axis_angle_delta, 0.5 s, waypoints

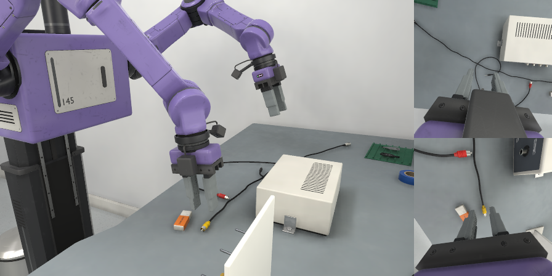R 514 -55 53, 16 1 -99, 99 4 16, 31. L 557 300 187, 32 4 -95, -7 -100 -7, 44. Camera 799 -536 368, -47 83 -30, 87 49 -2

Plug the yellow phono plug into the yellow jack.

right position: 0.8 0.1 -2.6; rotation: -0.11 0.99 0.01 5.8; gripper: 2.2
left position: 0.0 0.0 0.0
